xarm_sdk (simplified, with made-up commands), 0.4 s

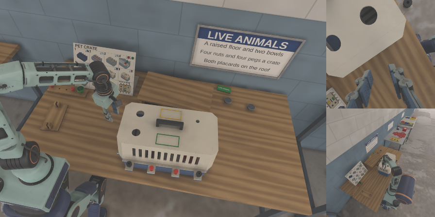R 308 -279 338, 4 -3 -100, -95 29 -4, 37. Base. Camera -222 -567 1192, 58 6 -81, 17 -98 5
arm.set_servo_cartesian([308.2, -279.1, 338.1, -177.4, -1.2, -107.2])
arm.set_gripper_position(225)
base.move(0.0, 0.0, 0.0)

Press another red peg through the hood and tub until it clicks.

arm.set_servo_cartesian([373.6, -201.7, 319.4, -176.8, -1.4, -95.8])
base.move(0.0, -0.1, 0.0)
